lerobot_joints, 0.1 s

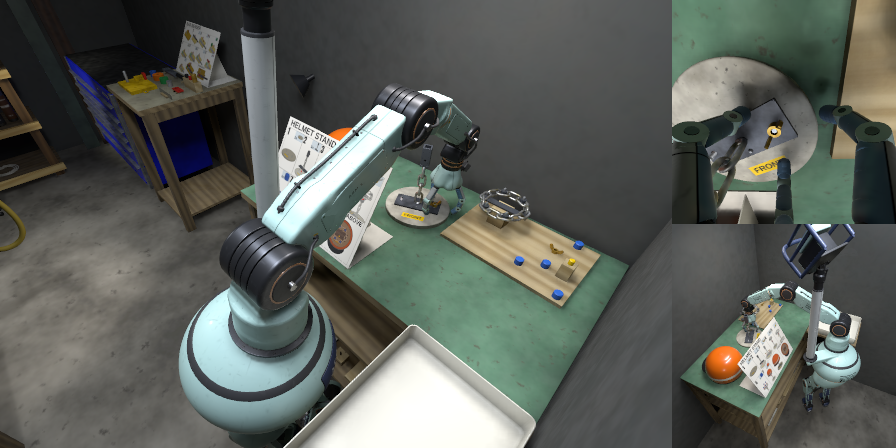R joints -51 58 62 0 59 129, 382 515 42, -7 2 -100, 21 -98 -3, 85, tips 0 -50 146, 45 26 147, -43 25 147. Torso joints 310. Base. Camera 144 -386 738, -7 75 -66, 100 9 -1
{"j1.pos": -51.2, "j2.pos": 57.5, "j3.pos": 62.2, "j4.pos": -0.2, "j5.pos": 58.7, "j6.pos": 128.8, "grip.pos": 60, "thumb_x.pos": 0.0, "thumb_y.pos": -50.2, "thumb_z.pos": 146.3, "index_x.pos": 45.3, "index_y.pos": 26.3, "index_z.pos": 147.2, "middle_x.pos": -42.7, "middle_y.pos": 24.7, "middle_z.pos": 146.8, "t1.pos": 310.2, "forward.pos": 0.0, "left.pos": 0.0, "turn_left.pos": 0.0}

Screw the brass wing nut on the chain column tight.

{"j1.pos": -50.9, "j2.pos": 56.8, "j3.pos": 63.1, "j4.pos": -0.2, "j5.pos": 58.6, "j6.pos": 128.5, "grip.pos": 59, "thumb_x.pos": 0.0, "thumb_y.pos": -49.7, "thumb_z.pos": 146.3, "index_x.pos": 43.7, "index_y.pos": 25.3, "index_z.pos": 146.9, "middle_x.pos": -42.9, "middle_y.pos": 24.9, "middle_z.pos": 146.9, "t1.pos": 310.2, "forward.pos": -0.1, "left.pos": 0.0, "turn_left.pos": 0.0}
